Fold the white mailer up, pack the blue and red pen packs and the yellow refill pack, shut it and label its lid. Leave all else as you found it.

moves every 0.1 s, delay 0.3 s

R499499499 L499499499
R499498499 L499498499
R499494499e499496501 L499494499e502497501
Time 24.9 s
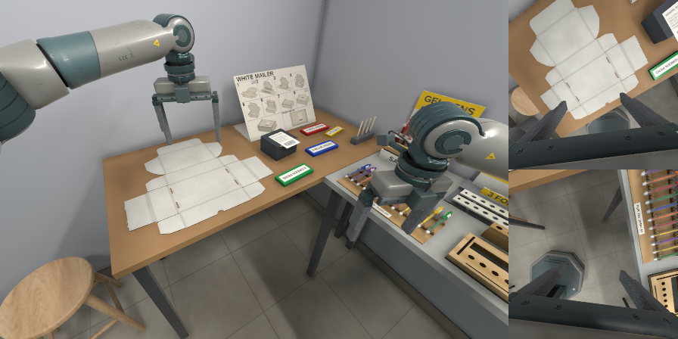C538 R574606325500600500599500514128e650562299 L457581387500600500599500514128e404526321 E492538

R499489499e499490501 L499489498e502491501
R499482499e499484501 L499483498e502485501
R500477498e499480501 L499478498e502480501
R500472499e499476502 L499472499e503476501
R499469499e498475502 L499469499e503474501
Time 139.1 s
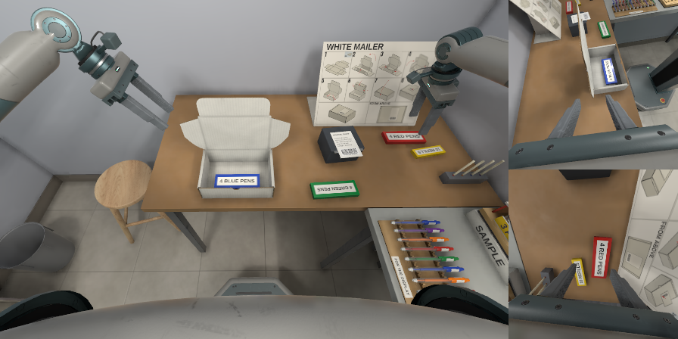C556 R646634392523597498504501600082e641553310 L439606366553585501501500400060e358573297 E499556

hold
R501510500501500500494
R502522501
R502531501500500500500
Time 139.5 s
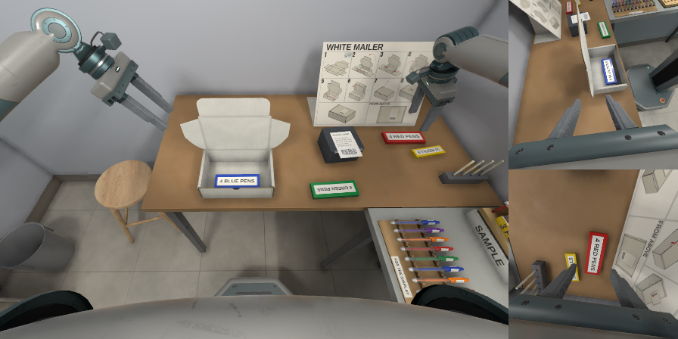C556 R648635396526597500498500600082e639553312 L439606366553585501501500400060e358573297 E499556

R501533501
R500533500
R500532499
R500531498
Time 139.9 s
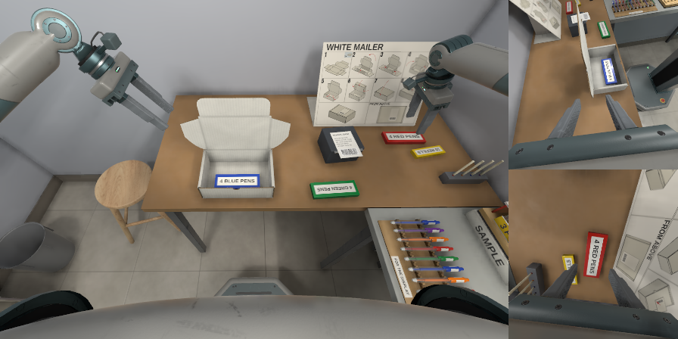C556 R648641397526597500498500600076e638556313 L439606366553585501501500400060e358573297 E499556

R500527498
R500518499
R499508499
hold
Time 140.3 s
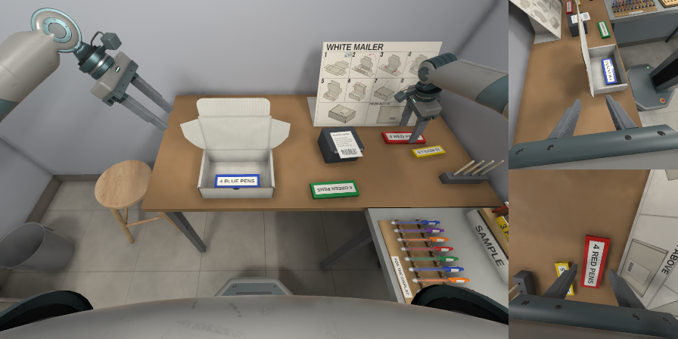C556 R648654397526597500498500600076e635564315 L439606366553585501501500400060e358573297 E499556

hold
hold
R500499499500500500460
R500499499500500500460
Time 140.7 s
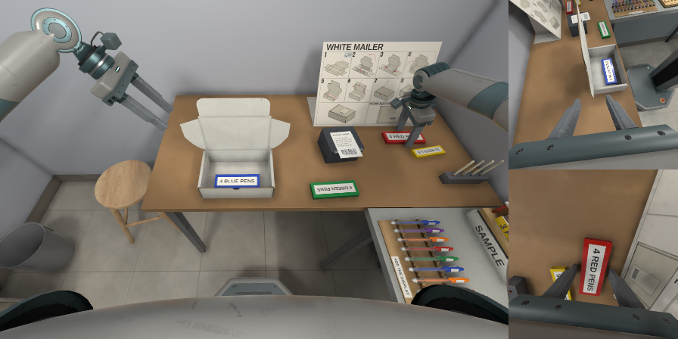C556 R648658397526597500498500600076e635565315 L439606366553585501501500400060e358573297 E499556

R499499499500500500460
R499499499500500500490
R499496499500500500490
R500485499501500500490
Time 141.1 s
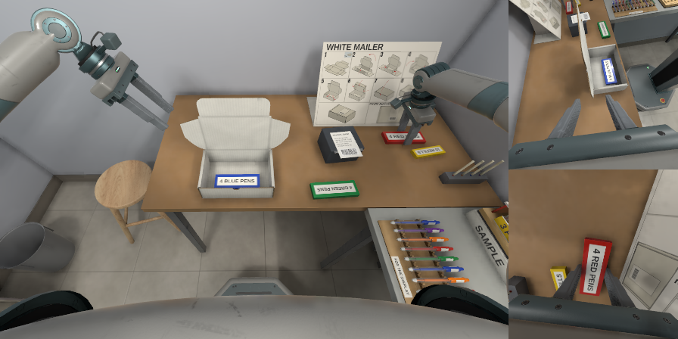C556 R648658397526597500498500600054e635565315 L439606366553585501501500400060e358573297 E499556

R500470499e505484499
R500452499e507476499
R500442498e507473498
R500445498e505476499 L499499499
R499456498e502480500
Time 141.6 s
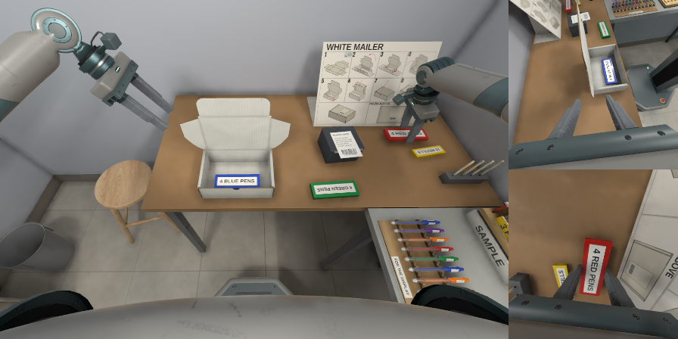C556 R648649397526597501498499600054e637561313 L439606366553585501501500400060e358573297 E499556

R500473499e499489502
R499487499
R500496499
hold
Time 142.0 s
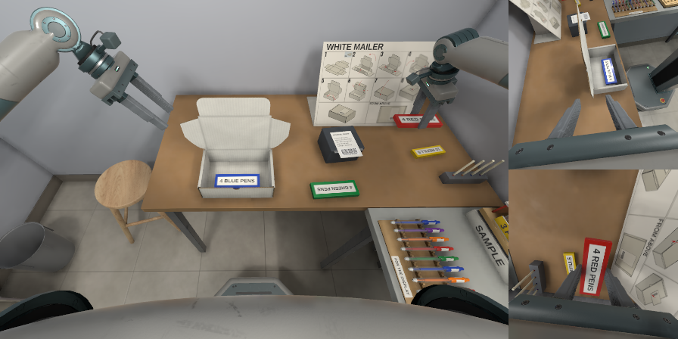C556 R648634397526597501498499600054e639554312 L439606366553585501501500400060e358573297 E499556

hold
R484498491
R468499483
R450498474
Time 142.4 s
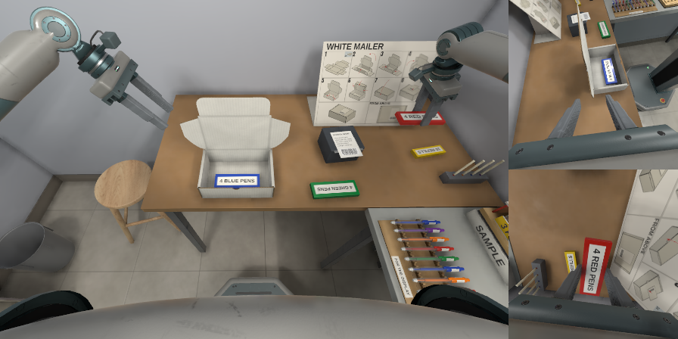C556 R648632397526597501498500600054e639552312 L439606366553585501501500400060e358573297 E499556

R440498468499500500500
R433499464e502496498
R431499463
R430499463
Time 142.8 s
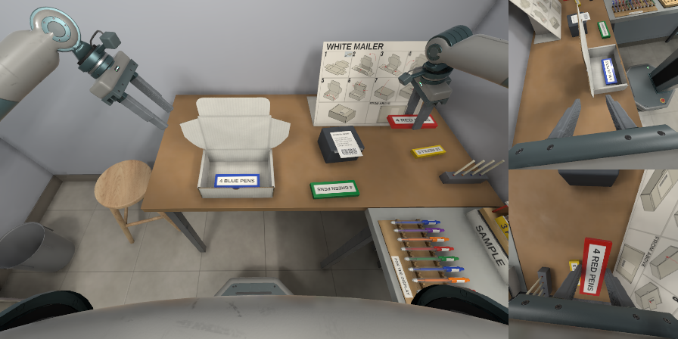C556 R637632391526596502498499600054e642552309 L439606366553585501501500400060e358573297 E499556

R430499463
R430500464
R430500463e484501518
R430500463 Le500498501
